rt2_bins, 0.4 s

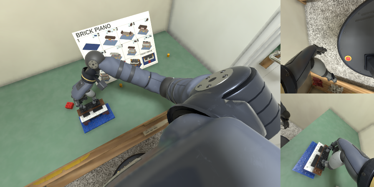R 467 -66 898, -7 1 -100, 22 97 -1, 21, tips 15 22 124, 15 72 126, 6 45 63, -10 43 56, -22 42 51. L 32 271 460, -72 -21 -66, -53 -44 72, 96, tips 15 12 123, 21 -106 124, 4 -106 125, -13 -107 122, -28 -104 102. Base. Head -43 58. Camera 100 -47 1436, 38 -36 -85, -69 -73 0

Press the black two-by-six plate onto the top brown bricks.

0 128 128 125 128 128 128 239 128 128 128 128 128 128 128 128 128 128 128 128 128 128 128 128 128 128 128 128 128 0 128 128 128 128 128 128 128 128 128 128 128 128 128 128 128 128 128 128 128 128
